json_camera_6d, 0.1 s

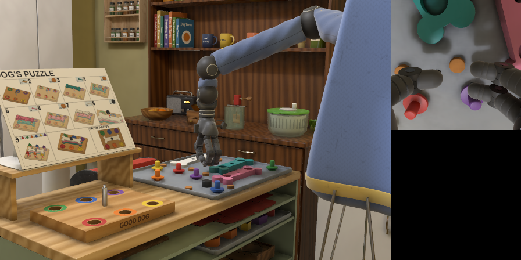R 39 127 1828, -2 99 16, 41 15 -90, 31, tips 0 -28 158, 15 26 160, -15 26 160. Base. Camera 1338, 1 -99 -15
{"arm": {"position": [0.039, 0.127, 1.828], "rotation": [0.912, -0.048, 0.406, 0.409, 0.151, -0.900], "gripper": 0.031, "thumb": [0.000, -0.028, 0.158], "index": [0.015, 0.026, 0.160], "middle": [-0.015, 0.026, 0.160]}, "base": [0.000, 0.000, 0.000]}

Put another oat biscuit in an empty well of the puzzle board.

{"arm": {"position": [0.038, 0.149, 1.832], "rotation": [0.912, -0.048, 0.406, 0.409, 0.151, -0.900], "gripper": 0.032, "thumb": [0.000, -0.027, 0.158], "index": [0.015, 0.027, 0.160], "middle": [-0.015, 0.026, 0.160]}, "base": [0.000, 0.000, 0.000]}
